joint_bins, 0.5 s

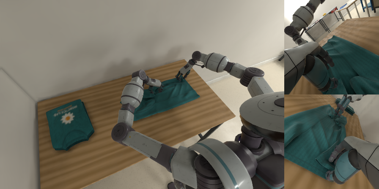R joints 99 42 -85 62 119 -69 -81, 829 -274 23, 0 -1 -100, 0 100 -1, 31, tips 21 33 153, 30 85 154, 6 85 154. L joints 83 33 -57 81 102 -76 -66, 746 59 79, -1 -16 -99, 21 97 -15, 40, tips 21 -28 153, 30 -88 155, 6 -88 154. Torso joints 449. Base. Camera 99 501 1080, 53 -26 -81, -40 -92 3

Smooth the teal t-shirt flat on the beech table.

128 128 128 128 128 128 128 67 128 128 128 128 128 128 128 128 128 134 117 124 109 134 102 97 85 128 128 128 128 128 128 128 128 128 128 128 128 128
